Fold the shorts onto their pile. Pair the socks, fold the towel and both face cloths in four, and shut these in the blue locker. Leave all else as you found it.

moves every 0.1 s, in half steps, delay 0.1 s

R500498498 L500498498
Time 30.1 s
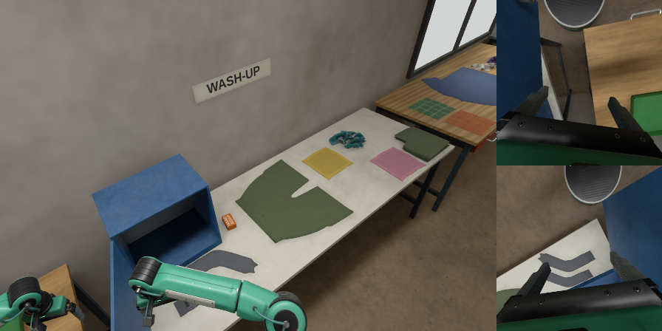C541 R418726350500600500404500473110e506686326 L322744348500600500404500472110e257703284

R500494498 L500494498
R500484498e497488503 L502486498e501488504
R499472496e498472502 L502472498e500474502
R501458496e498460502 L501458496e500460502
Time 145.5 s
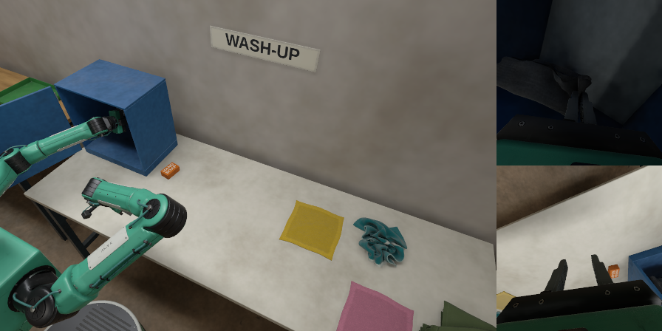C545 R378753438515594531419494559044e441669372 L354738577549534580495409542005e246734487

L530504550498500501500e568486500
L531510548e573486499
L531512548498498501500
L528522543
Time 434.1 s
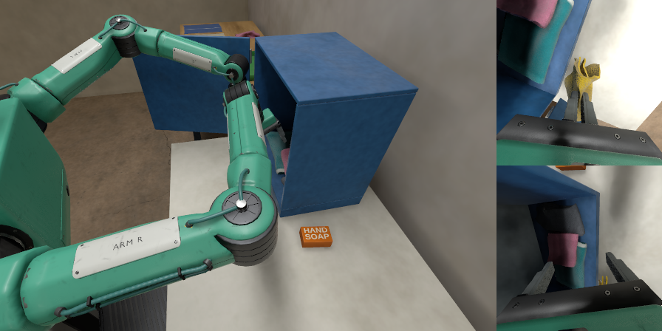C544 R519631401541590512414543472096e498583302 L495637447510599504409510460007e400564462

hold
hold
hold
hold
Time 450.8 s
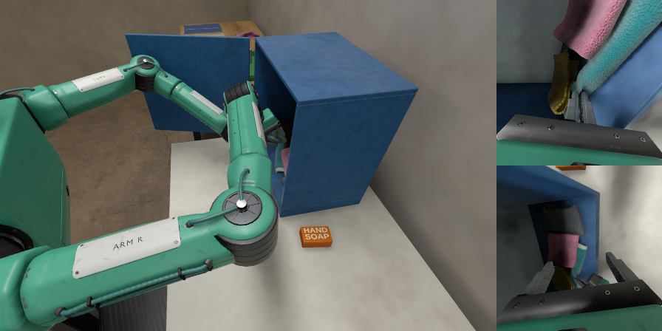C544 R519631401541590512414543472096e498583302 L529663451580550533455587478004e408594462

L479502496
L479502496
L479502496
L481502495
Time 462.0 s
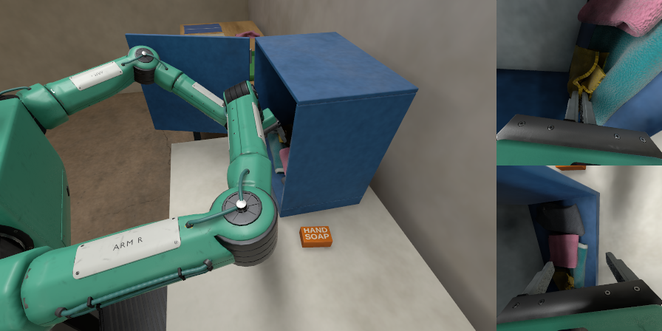C544 R519631401541590512414543472096e498583302 L532656463579545541460589479004e410586460

L482494493
L489496496
hold
hold
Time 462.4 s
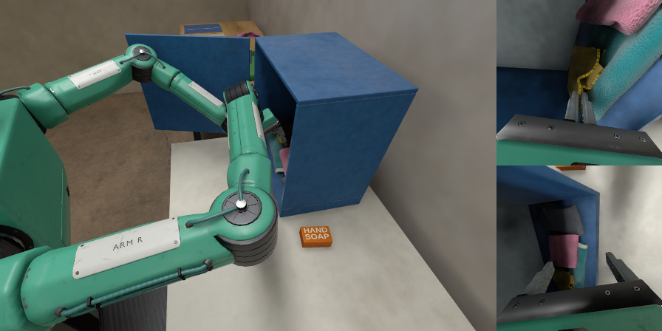C544 R519631401541590512414543472096e498583302 L529655462579545541460589479004e407585462

hold
L496494498500500500510
L496492498500500500516
L496490498
L493490498
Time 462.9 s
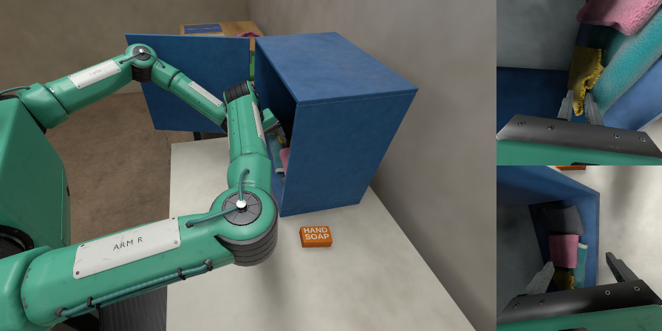C544 R519631401541590512414543472096e498583302 L529655462579545541460589479020e407585462

L485490494
L474488489500500500504
L469488486e490488507
L470486487500500503507
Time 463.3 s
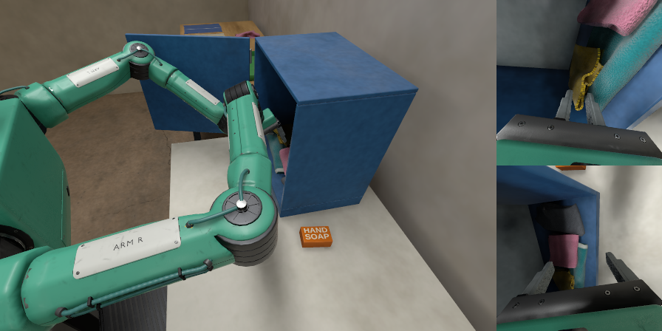C544 R519631401541590512414543472096e498583302 L526653461579545541460589479024e405583463

L485474486499502508500
L499460486496504515507e503462490
L509452486496506521500e509454483
L512452486494508522507e509460483
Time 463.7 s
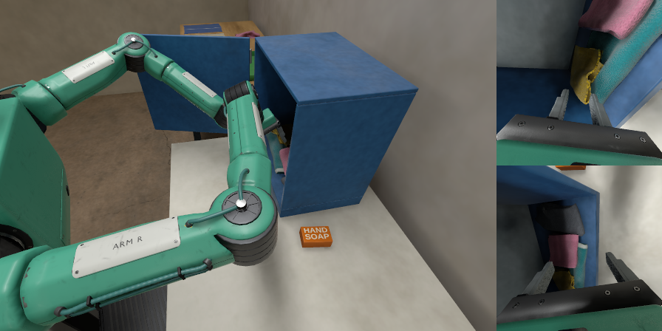C544 R519631401541590512414543472096e498583302 L523647458576552539453586478038e403577464

L515452486495508519500e511472484
L519454488495506519507e514486485
L523454487495506519500
L525458486493508520508
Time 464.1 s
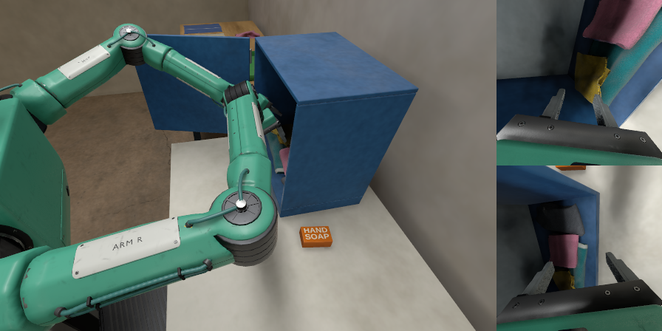C544 R519631401541590512414543472096e498583302 L527638456570564533440577477052e404570461

L529462485493508520500
L530466487493508518500
L518478491496506511500
L505492496
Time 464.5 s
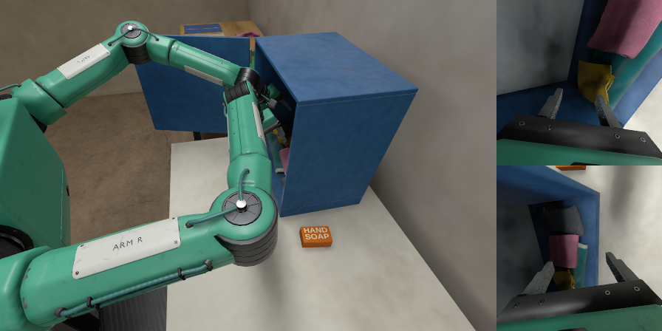C544 R519631401541590512414543472096e498583302 L534631454562574526429567478060e410566456

hold
hold
L506516498498500501504
L513534500498500504508
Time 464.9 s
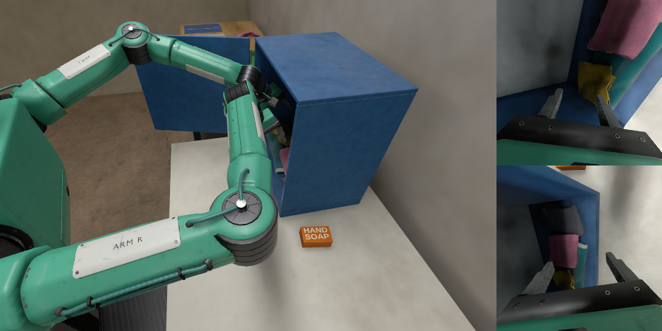C544 R519631401541590512414543472096e498583302 L534631454562574525429567478063e410567455

L517548499496500505500
L516546501495502504504
L513546500495502504500
L512544499495500504504
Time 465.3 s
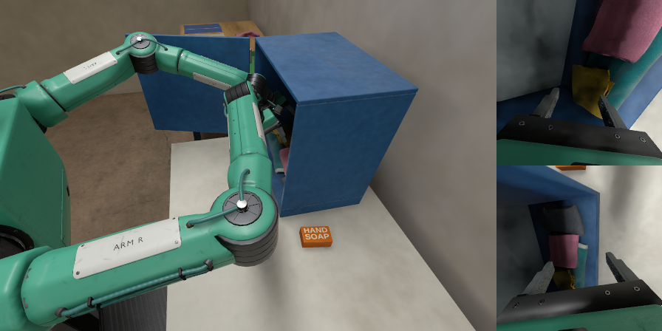C544 R519631401541590512414543472096e498583302 L538641455560577522426563476072e415573453

L510544497496500505500
L509546496496500505504
L509546496498502504500
L506544495497502502500
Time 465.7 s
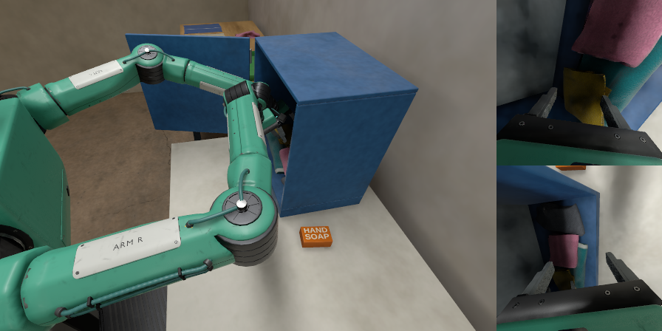C544 R519631401541590512414543472096e498583302 L540651454557580520424560475080e419581450

L506528491
L508508484
L508498481500500500500
L508498481e520506477
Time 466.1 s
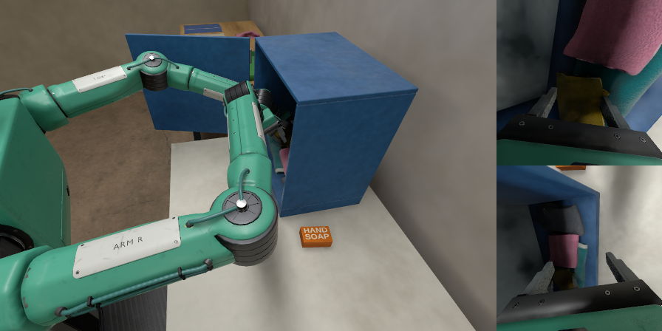C544 R519631401541590512414543472096e498583302 L542656452556581518423559474080e421586448

L508500481
L510498480
L508500481
L508494484
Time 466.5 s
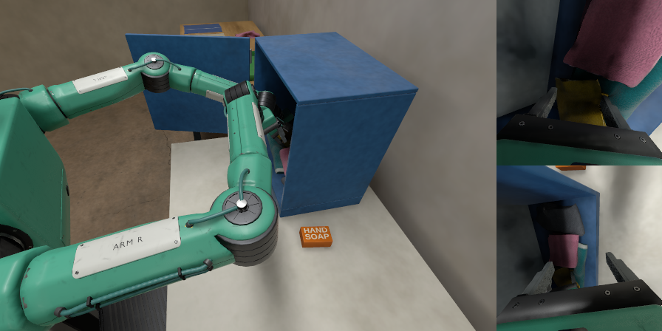C544 R519631401541590512414543472096e498583302 L545656449556581518423559474080e424585445

L503476488502500499500
L498456494504498495500
L489444498505498494500
L483444501
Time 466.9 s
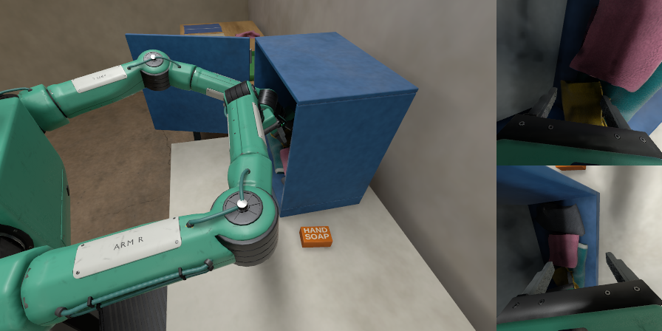C544 R519631401541590512414543472096e498583302 L546651447557580520425561475080e424583443

L478446504505500496500
L474450509504500495500
L470454510504500495500
L467456513505498496500
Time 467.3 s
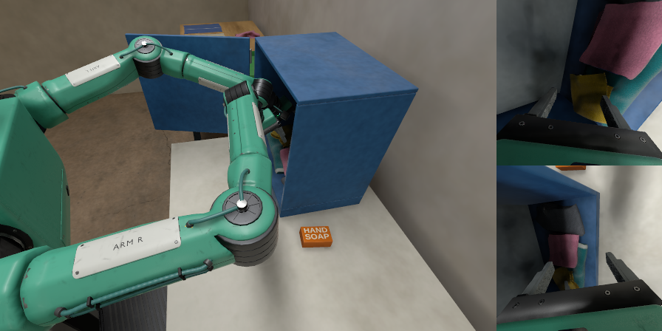C544 R519631401541590512414543472096e498583302 L541640448560577522427564476080e420575448

L464458515505498496500
L465462514505498496500
L476478508
L490490500502500499500
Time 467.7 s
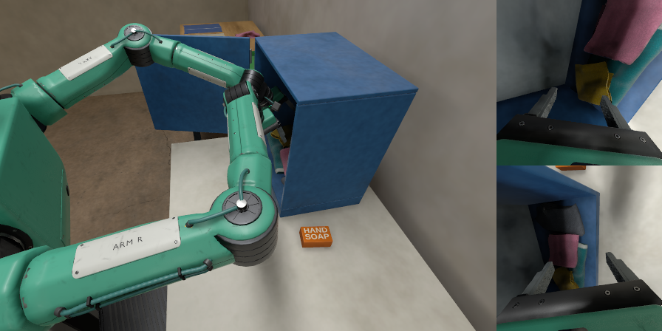C544 R519631401541590512414543472096e498583302 L535632451562575525429567478080e413567453

hold
L499498498
B499500500
B492500500
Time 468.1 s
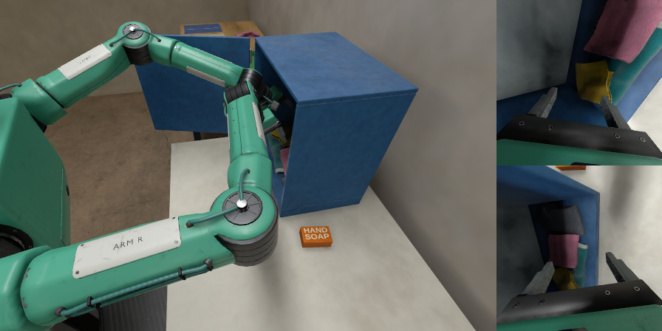C544 R519631401541590512414543472096e498583302 L534632451562574526429567478080e412566454

B479500500
B464500500
B451500499
B442500499
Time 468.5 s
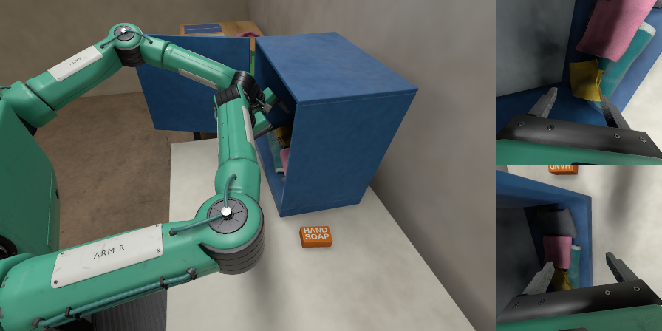C544 R511631397541590512414543472096e491583298 L526633447562575526429566478080e404566450

B438500500
B439500500
B443500500
B451500499
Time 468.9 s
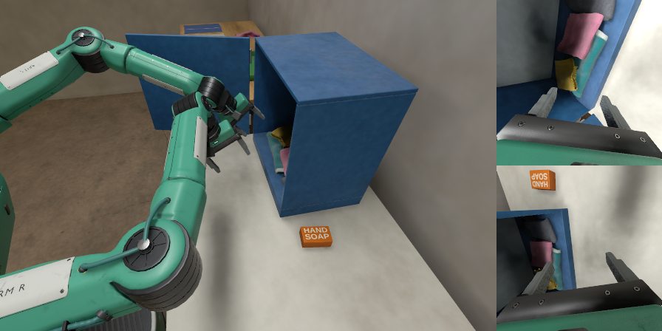C544 R488630384542590512414543472096e469583286 L503632434562574526429567478080e383566439

B463500500
B478500500
hold
hold
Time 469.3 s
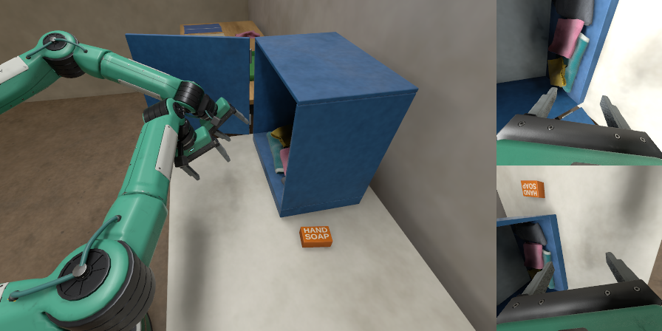C544 R476630378542590513414544472096e455583279 L491631428562574526429567478080e369567431

hold
hold
hold
hold
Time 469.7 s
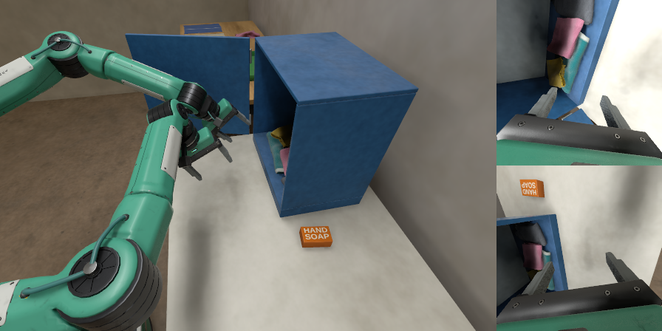C544 R477631378541590512414543472096e455583279 L492632428562574525429567478080e369567431

hold
hold
hold
hold
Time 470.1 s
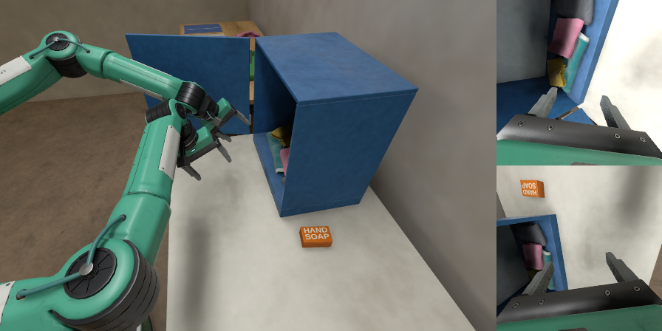C544 R477631378541590512414543472096e455583279 L492632428562574526429567478080e369566431

R495496481500496500500 L456494491500500500495
R497494462499492498500 L415492484500500500491
R494494452499490498500 L394488483
R492494453499490498500 L394488485500500500495
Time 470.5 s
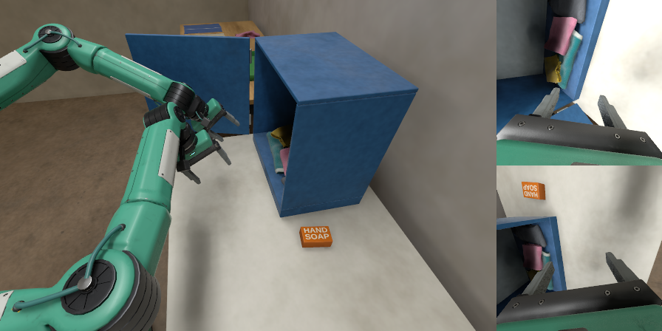C544 R476630374541590513416544469096e456583275 L481631426562574525429567478071e363563435

R496496455499490498500 L394490490e429474539
R498496454499492498500 L395492494500500503496
R496496455499492498500 L395490497
R495494454498490497500 L394488500500500500495
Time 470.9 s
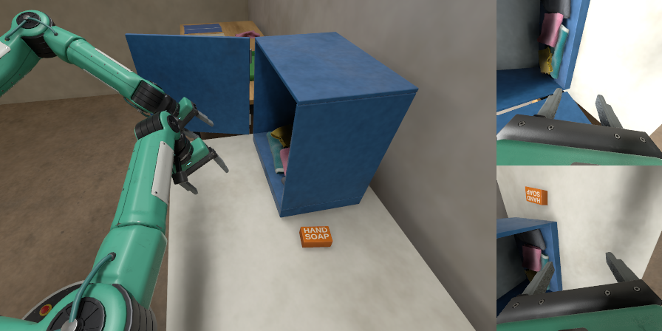C544 R476630364542590515418544463096e458583265 L460629425562574525429567478062e347557444

R496494455498490497500 L394488505
R496494455499490498500 L394488510498500501496e410522541
R496496455499490498500 L395488514500498503500e405526540
R495496454500490497500 L396486519501500502495e401524532
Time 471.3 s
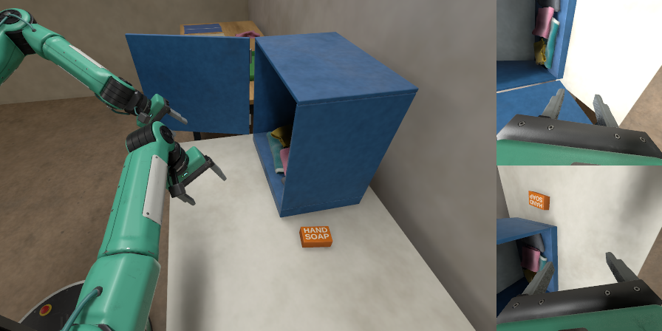C544 R475629355542589518422545457096e458583255 L438627426562574525429567478053e328558452

R495496454500492497500 L399484522500502500500e394522525
R495494454499492498500 L399484526497506500496
R496494455498490497500 L402484529496508498500e371562522
R496494455498490497500 L404484535495510496496e367572513
